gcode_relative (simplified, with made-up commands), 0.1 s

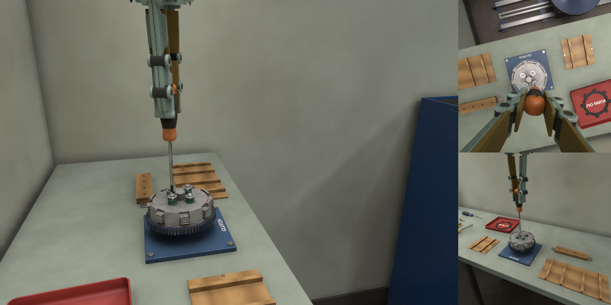R 799 6 277, 0 0 -100, -32 95 0, 31. Base. Camera 429 524 395, 42 -85 -32, -90 -44 0

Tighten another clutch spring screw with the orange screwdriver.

G91 G1 X0.5 Y-0.2 Z0.2 A0.0 B0.0 C8.8 S21.3
